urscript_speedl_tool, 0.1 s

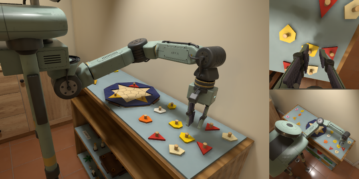R 243 371 558, -1 100 0, 76 1 -65, 26. Base. Camera 457, 2 41 91, 100 -5 0

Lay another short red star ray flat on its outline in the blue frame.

speedl(in_tool([-0.065, 0.141, 0.001, 0.00, 0.00, 0.00]), a=5)
rq_move(200)
set_base([0.000, 0.000, 0.00])
